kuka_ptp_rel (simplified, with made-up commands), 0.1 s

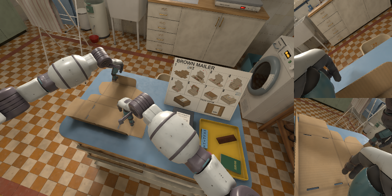R joints 79 47 -66 112 59 -59 11, 669 -74 53, -1 0 -100, 65 76 -1, 95, tips 22 1 154, 30 116 155, 5 116 155. L joints 88 22 -60 67 36 -66 38, 963 95 54, -1 0 -100, -100 3 1, 28, tips 24 -24 133, 25 -92 135, 9 -54 93. Torso joints 450. Base. Camera 309 -257 730, 60 12 -79, 26 -97 5

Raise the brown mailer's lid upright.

R: PTP_REL {A1 -1.86, A2 1.43, A3 1.16, A4 2.46, A5 -5.62, A6 -2.65, A7 8.75}
R: GRIP(95.8)
L: PTP_REL {A1 0.76, A2 -1.13, A3 0.24, A4 -2.49, A5 1.72, A6 -1.27, A7 -1.71}
